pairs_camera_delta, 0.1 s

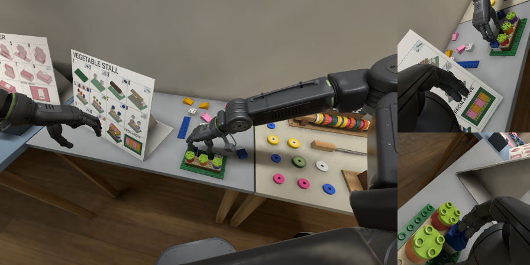R 5 59 554, -2 64 77, -97 -18 13, 42, tips 13 12 105, 20 67 105, 5 66 105, -8 34 55, -18 33 50. L -298 14 404, 0 64 77, -77 49 -41, 54, tips 12 -6 104, 20 -73 105, 6 -73 105, -8 -34 55, -18 -33 50. Base. Head -10 50. Camera 521, 0 -64 -77

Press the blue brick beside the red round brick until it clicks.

R: position x=+0 y=-10 z=-11 rotation rx=-0.3 ry=+0.8 rz=-0.6 grip=+3 thumb thumb_x=+0 thumb_y=-1 thumb_z=+0 index index_x=+0 index_y=+2 index_z=+0 middle middle_x=+0 middle_y=+4 middle_z=+2 ring ring_x=+0 ring_y=+0 ring_z=+0 little little_x=+0 little_y=+0 little_z=+0 | L: position x=+0 y=-1 z=+0 grip=+1 thumb thumb_x=+0 thumb_y=+0 thumb_z=+0 index index_x=+0 index_y=+0 index_z=+0 middle middle_x=+0 middle_y=+0 middle_z=+0 ring ring_x=+0 ring_y=+0 ring_z=+0 little little_x=+0 little_y=+0 little_z=+0 | base forward=+0 left=+0 turn_left=+0.0
